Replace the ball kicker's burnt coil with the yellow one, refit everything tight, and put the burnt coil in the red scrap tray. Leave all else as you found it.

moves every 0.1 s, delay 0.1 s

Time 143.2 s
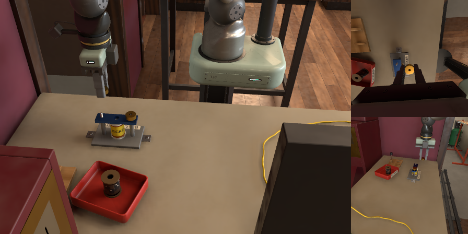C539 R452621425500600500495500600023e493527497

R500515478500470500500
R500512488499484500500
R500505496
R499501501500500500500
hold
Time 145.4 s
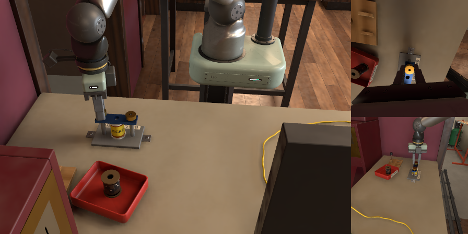C539 R452630416500600500496500600023e488533490

R500501499500558500500
R500502499500558500500
R500502499500559501500e510498493
R500502498500559501500
R500502498500558500500
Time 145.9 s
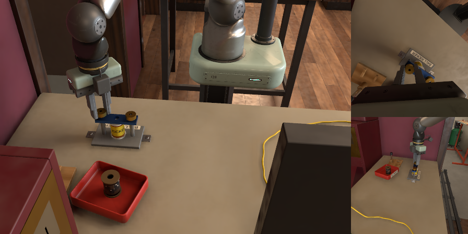C539 R452630416500600500588500547023e494532485

R500502498499558500500
R500502498500559500500
R499502498500559500500
R499502498500558501500
R499502498500558501500
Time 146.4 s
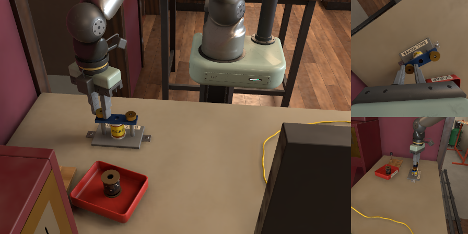C539 R452630416500600500581500441023e501531480

R499502499500559501500
R499502499500559501500
R499502499500558501500
R499502499500558501500
R499502500500559501500
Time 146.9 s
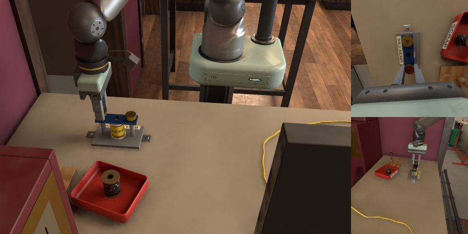C539 R452630416500600500482500402023e508531475

R499502500500559501500
R499502500500559500500
R499502500500558500500
R499502501501559500500
R499502501501556500500
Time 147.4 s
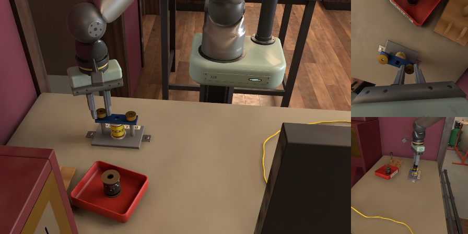C539 R452630416500600500401500485023e516534468

R500502501500540500500
R500502501500521500510
R500502501501509500509
hold
hold
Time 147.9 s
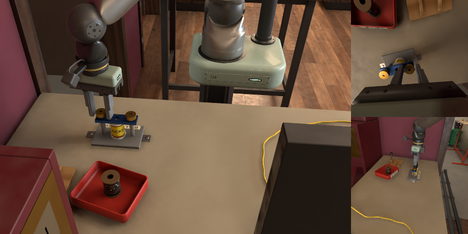C539 R452631416500600500403500526033e518535465

hold
hold
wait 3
R500500500500475500500
R500500500500450500500
R500499500500442500500
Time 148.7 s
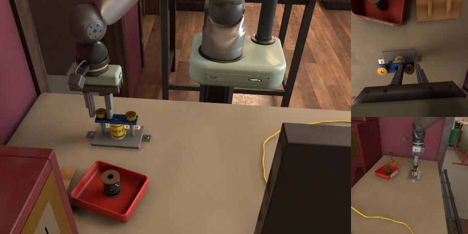C539 R452631416500600500400500499032e517534466

R500499500500442500500
R500500500500442500500e485495513
R500500500500442499500
R500499500500441499500
R500500500500441500500
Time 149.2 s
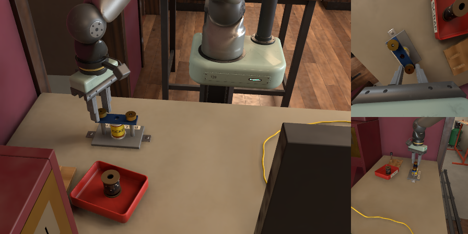C539 R452630416500600500468500405032e509531474

R500500500500442500500
R500500500500442500500
R500500500500442500500
R500500500500441500500
R500500500500441500500
